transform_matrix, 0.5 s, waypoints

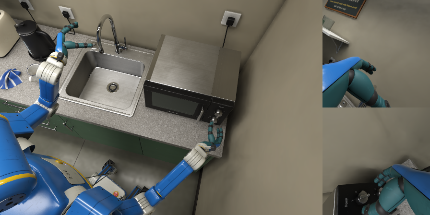R 685 -389 207, 93 36 0, 25 -64 -72, 65, tips 15 7 124, 21 87 126, 4 87 125. L 581 288 488, 94 -26 -22, -30 -93 -20, 96, tips 15 12 123, 21 -106 124, 4 -106 125. Base. Camera 231 -354 1170, 36 23 -90, 58 -81 2
right matrix: 0.264 0.249 0.932 0.685 -0.675 -0.642 0.364 -0.389 0.689 -0.725 -0.002 0.207; gripper: 0.065; thumb: 0.015 0.007 0.124; index: 0.021 0.087 0.126; middle: 0.004 0.087 0.125
left matrix: 0.149 -0.300 0.942 0.581 -0.258 -0.932 -0.256 0.288 0.955 -0.205 -0.216 0.488; gripper: 0.096; thumb: 0.015 0.012 0.123; index: 0.021 -0.106 0.124; middle: 0.004 -0.106 0.125
base: 0.000 0.000 0.000

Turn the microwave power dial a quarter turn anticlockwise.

right matrix: 0.273 0.228 0.935 0.684 -0.714 -0.603 0.355 -0.396 0.645 -0.764 -0.002 0.190; gripper: 0.066; index: 0.021 0.088 0.125; middle: 0.004 0.088 0.125
left matrix: 0.147 -0.299 0.943 0.581 -0.258 -0.932 -0.255 0.288 0.955 -0.205 -0.214 0.488
